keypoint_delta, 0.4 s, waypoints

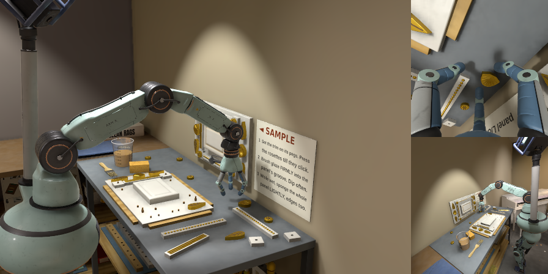R 113 689 1625, 3 100 1, 86 -3 51, 60, tips 0 -38 147, 33 19 147, -33 18 147. Base. Camera 755, 0 27 96, 100 -1 0

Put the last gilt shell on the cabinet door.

R500500500504500503496500498t500501500i500500500m500500500 B500466500
